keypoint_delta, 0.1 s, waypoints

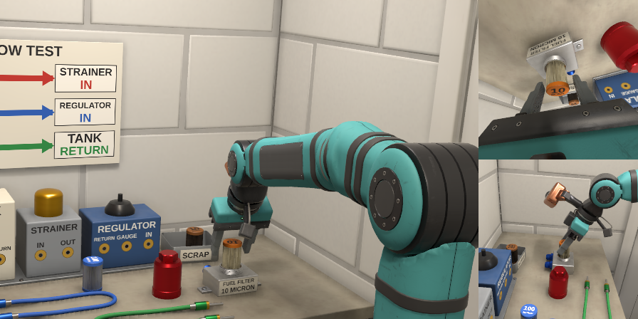R 17 496 1395, -14 89 44, -94 1 -33, 56. Camera 580, 2 22 98, 100 -7 0

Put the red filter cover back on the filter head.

R500455494500499501500499502
